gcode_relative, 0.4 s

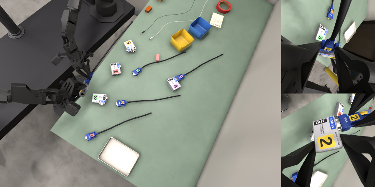R 372 -27 139, 18 66 -73, 4 73 68, 49. L 348 41 164, 60 -22 -77, 57 -56 60, 30. Camera 732 -132 992, -16 30 -94, 78 63 7

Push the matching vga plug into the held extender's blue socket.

T1 G91 G1 X0.0 Y0.0 Z0.0 A-0.1 B-0.1 C0.1 S39.3
T2 G91 G1 X0.0 Y0.0 Z0.0 A0.0 B0.0 C0.2 S44.8
